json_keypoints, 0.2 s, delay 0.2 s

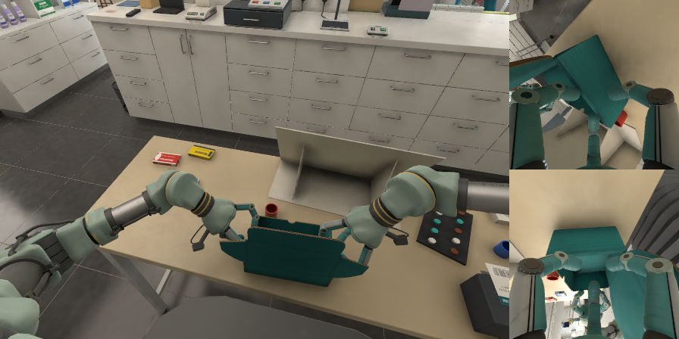R 430 -104 102, -12 42 -90, -86 41 30, 39, tips 0 -27 133, 23 14 133, -24 14 132. L 433 109 63, 3 -72 -69, -4 69 -72, 45, tips 0 31 133, 26 -16 132, -26 -16 132. Base. Camera 105 19 670, 68 16 -71, 23 -97 0
{"right": {"points": [444.1, -153.4, 210.4, 455.4, -115.4, 93.4, 404.9, -91.6, 110.9], "thumb": [0.0, -27.4, 132.5], "index": [23.3, 13.9, 132.5], "middle": [-23.5, 13.8, 132.4]}, "left": {"points": [429.3, 195.7, 146.6, 431.9, 131.9, 39.9, 434.2, 86.8, 86.9], "thumb": [0.0, 30.5, 132.8], "index": [26.2, -15.8, 132.3], "middle": [-26.3, -15.7, 132.3]}, "base": [0.0, 0.0, 0.000]}

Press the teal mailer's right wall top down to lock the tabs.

{"right": {"points": [444.2, -153.4, 210.2, 455.4, -115.2, 93.3, 405.0, -91.5, 110.8], "thumb": [0.0, -28.0, 132.6], "index": [23.3, 14.0, 132.5], "middle": [-23.8, 13.9, 132.6]}, "left": {"points": [428.8, 193.1, 138.6, 431.2, 129.4, 31.9, 433.6, 84.4, 78.6], "thumb": [0.0, 30.4, 132.8], "index": [26.4, -15.1, 132.5], "middle": [-27.1, -14.9, 132.6]}, "base": [0.0, 0.1, 0.000]}
